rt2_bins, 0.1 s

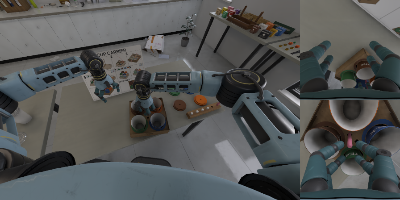R 398 64 117, -2 0 -100, -55 -83 1, 23, tips 19 -19 131, 19 19 131, -19 19 131, -19 -18 131. L 464 279 152, 0 0 -100, 83 -55 0, 79, tips 19 48 131, 19 -47 131, -19 -48 131, -19 48 131. Base. Head 6 56. Camera 125 9 632, 55 5 -83, 10 -100 0

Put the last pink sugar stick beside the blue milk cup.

0 129 122 137 128 128 128 203 128 128 128 128 128 128 128 128 128 128 128 128 128 128 128 128 128 128 75 128 128 128 128 128 128 128 128 128 128 128 128 128 128 128 128 128
